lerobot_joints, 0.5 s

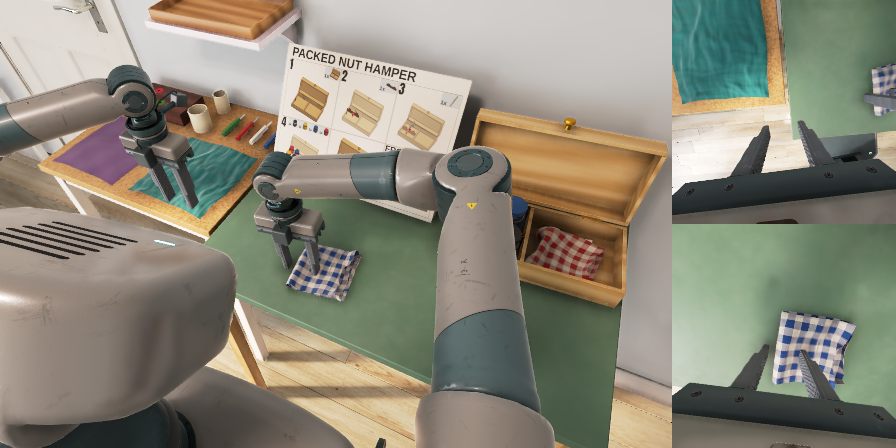R joints 90 -3 -104 88 -89 79 -88, 527 132 794, 0 -6 -100, -1 -100 6, 56. L joints 99 66 -96 112 94 -91 41, 535 404 919, 0 0 -100, -8 -100 0, 52. Torso joints 624. Base. Camera 28 -169 1569, 61 26 -75, 33 -94 -5
{"right_j1.pos": 90.3, "right_j2.pos": -3.4, "right_j3.pos": -103.8, "right_j4.pos": 87.8, "right_j5.pos": -89.4, "right_j6.pos": 79.5, "right_j7.pos": -88.3, "right_grip.pos": 44, "left_j1.pos": 99.4, "left_j2.pos": 66.3, "left_j3.pos": -95.5, "left_j4.pos": 111.7, "left_j5.pos": 94.4, "left_j6.pos": -91.1, "left_j7.pos": 40.8, "left_grip.pos": 40, "t1.pos": 624.3, "forward.pos": 0.0, "left.pos": 0.0, "turn_left.pos": 0.0}

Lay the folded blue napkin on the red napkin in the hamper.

{"right_j1.pos": 90.2, "right_j2.pos": -3.7, "right_j3.pos": -104.0, "right_j4.pos": 87.6, "right_j5.pos": -89.4, "right_j6.pos": 79.7, "right_j7.pos": -88.3, "right_grip.pos": 5, "left_j1.pos": 99.4, "left_j2.pos": 66.2, "left_j3.pos": -95.5, "left_j4.pos": 111.6, "left_j5.pos": 94.4, "left_j6.pos": -91.2, "left_j7.pos": 40.8, "left_grip.pos": 40, "t1.pos": 623.9, "forward.pos": 0.0, "left.pos": 0.0, "turn_left.pos": 0.0}
